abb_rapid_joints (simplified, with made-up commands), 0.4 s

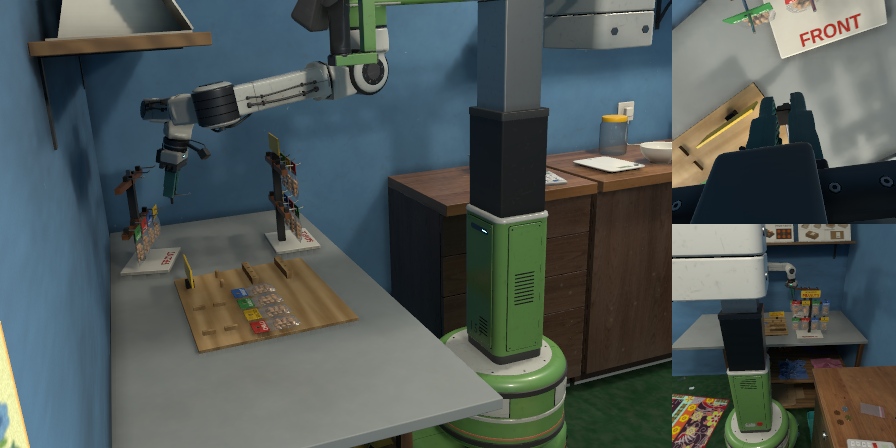R joints -15 83 95 90 -71 -77 -55, 803 -286 1041, 23 -9 -97, -39 -92 0, 13. Torso joints 548. Base. Camera 899 1550 1459, -29 -91 -29, -95 31 -6
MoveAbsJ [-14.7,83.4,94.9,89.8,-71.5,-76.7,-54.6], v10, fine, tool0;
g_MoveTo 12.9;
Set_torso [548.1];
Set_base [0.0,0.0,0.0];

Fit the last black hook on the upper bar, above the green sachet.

MoveAbsJ [-8.5,87.5,90.0,70.3,-77.8,-78.8,-43.3], v300, fine, tool0;
g_MoveTo 7.9;
Set_torso [549.3];
